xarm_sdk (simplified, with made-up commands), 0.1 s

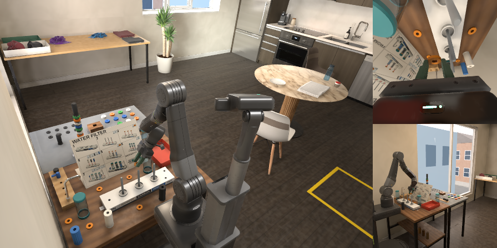R 437 94 179, 6 54 -84, -99 11 0, 33. Base. Camera -510 481 1141, 66 -50 -56, -55 -83 8
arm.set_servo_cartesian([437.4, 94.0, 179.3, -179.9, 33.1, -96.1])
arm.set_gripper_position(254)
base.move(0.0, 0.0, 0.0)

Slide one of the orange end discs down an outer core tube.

arm.set_servo_cartesian([412.0, 45.4, 200.5, -180.2, 32.8, -96.1])
arm.set_gripper_position(161)
